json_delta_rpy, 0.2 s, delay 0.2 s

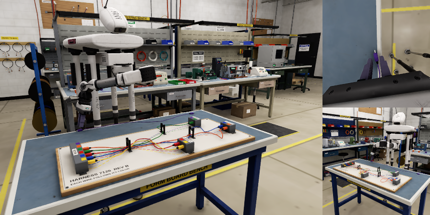R 311 -353 40, -2 -27 -96, -100 6 0, 21. Base. Camera 1488 -805 437, -71 66 -25, 68 73 -1

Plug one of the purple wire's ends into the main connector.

{"arm": {"position": {"x": -0.2, "y": 0.1, "z": -11.6}, "rotation": {"roll": 0.0, "pitch": 0.0, "yaw": -0.5}}}
